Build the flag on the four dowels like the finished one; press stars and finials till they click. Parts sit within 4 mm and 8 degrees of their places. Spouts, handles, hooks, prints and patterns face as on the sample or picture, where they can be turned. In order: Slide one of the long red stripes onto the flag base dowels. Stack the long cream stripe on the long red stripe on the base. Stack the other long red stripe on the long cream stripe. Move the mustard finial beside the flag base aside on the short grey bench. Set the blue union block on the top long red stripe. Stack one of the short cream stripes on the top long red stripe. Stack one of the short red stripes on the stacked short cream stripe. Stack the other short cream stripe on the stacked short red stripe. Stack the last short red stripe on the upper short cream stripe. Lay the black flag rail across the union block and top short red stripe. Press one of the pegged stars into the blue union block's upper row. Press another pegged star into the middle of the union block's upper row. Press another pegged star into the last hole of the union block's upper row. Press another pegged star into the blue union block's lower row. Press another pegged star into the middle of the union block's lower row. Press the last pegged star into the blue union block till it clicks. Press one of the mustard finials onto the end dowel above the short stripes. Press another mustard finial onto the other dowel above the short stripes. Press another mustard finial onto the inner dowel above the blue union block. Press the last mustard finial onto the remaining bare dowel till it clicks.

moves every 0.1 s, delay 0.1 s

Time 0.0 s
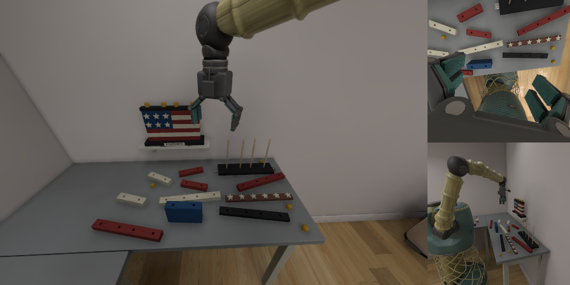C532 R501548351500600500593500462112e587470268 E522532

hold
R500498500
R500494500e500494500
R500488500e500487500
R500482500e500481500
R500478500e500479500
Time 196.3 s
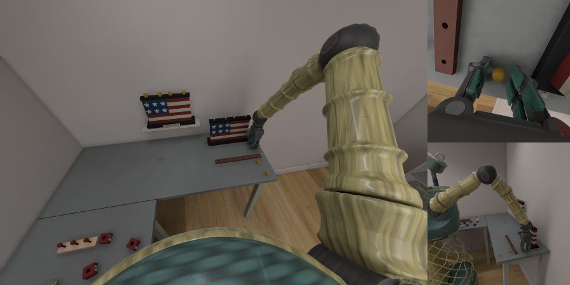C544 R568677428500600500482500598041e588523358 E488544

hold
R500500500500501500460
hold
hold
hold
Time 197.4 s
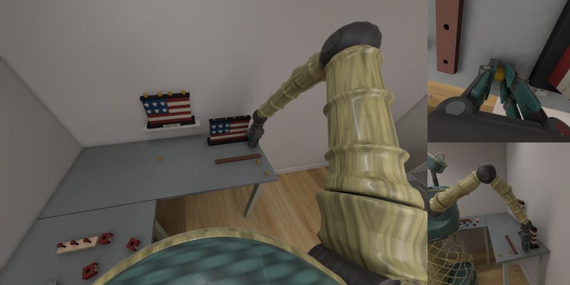C544 R568675428500600500483500599017e588522357 E488544

R494456506
R492452508
R491452509
R491452509
R491452510
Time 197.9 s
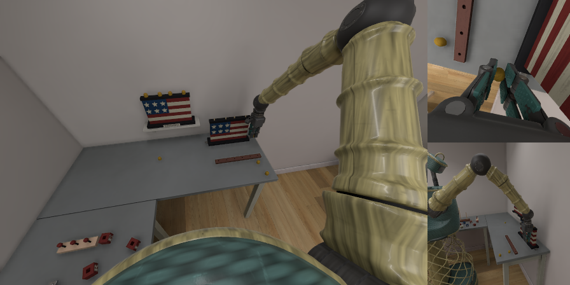C544 R565653432500600500483500599017e588509350 E488544

R490451511
R488453513
R485456515
R482463520
R479476523
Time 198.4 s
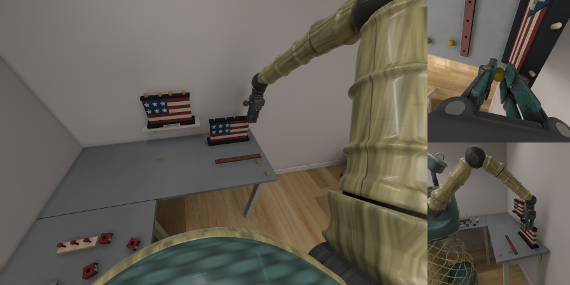C544 R559627438500600500483500599017e586499344 E488544

R479489523
R481500521
R486503515
R494503507
hold
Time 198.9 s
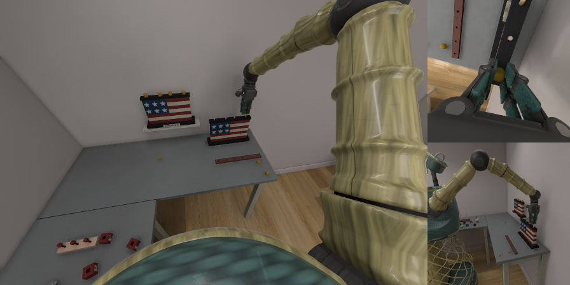C544 R549621449500600499483501599017e577503349 E488544

R500500499
hold
hold
hold
R503502500
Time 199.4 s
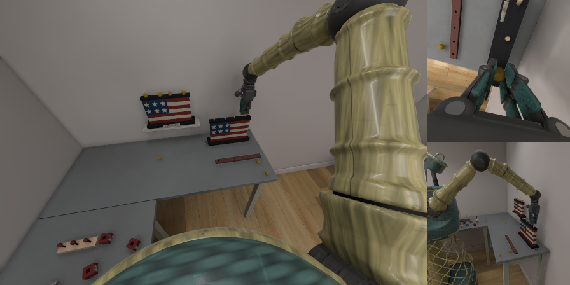C544 R549622450500600500483500599017e577503349 E488544

R507505501500499501500
R509507502
R509507502
R505506501501500500500
R500505500
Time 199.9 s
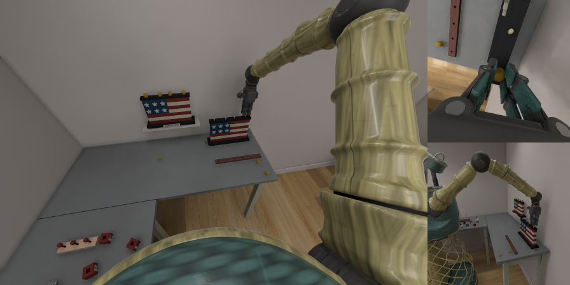C544 R553625450499600500482500598017e580505350 E488544

R499505499
R499506500
R500507500
R500505500
hold
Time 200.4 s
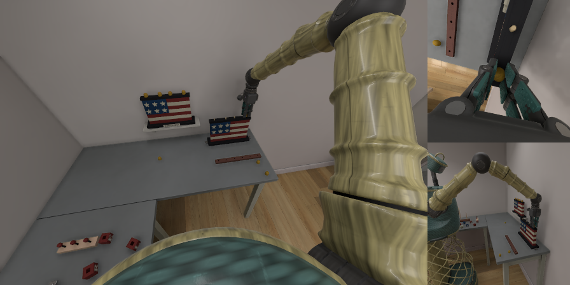C544 R553628450499600500482499598017e580507351 E488544

hold
R499507500
R499511500
hold
R500512500
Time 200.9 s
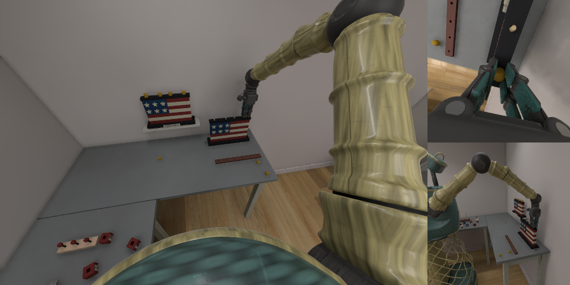C544 R553628451499600501482499598017e580507352 E488544

hold
R500511500
R500510500
R500504500
R500499500
R500498500
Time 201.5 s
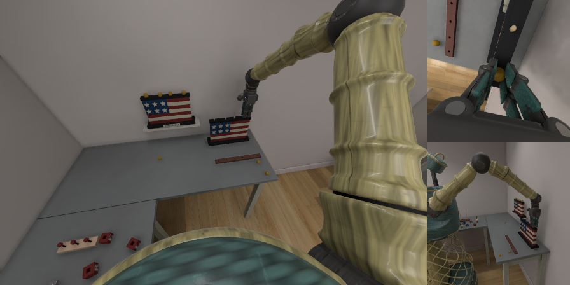C544 R553628451499600501482499598017e580507351 E488544

hold
R499498500
hold
R499501500
R499510500
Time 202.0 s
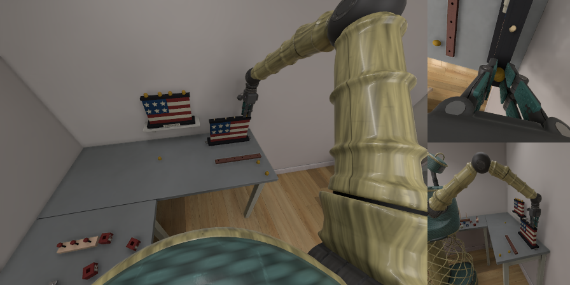C544 R553628450499600501482499598017e580506351 E488544

R499518500
R500518500
hold
hold
hold
